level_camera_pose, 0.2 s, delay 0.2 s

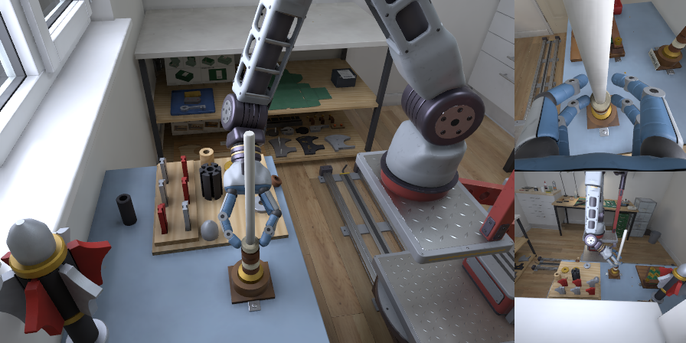R -10 537 458, 6 62 -79, -100 1 -6, 33, tips 18 -25 147, 18 24 147, -18 24 147, -18 -24 146. Base. Camera 686, 0 63 78, 100 -1 0
R498634365506562421400501494033t500500500i500500500m500500500r500500500 B500500500

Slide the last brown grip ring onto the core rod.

R497628373506561421400501493065t500483500i500517500m500517499r500483501
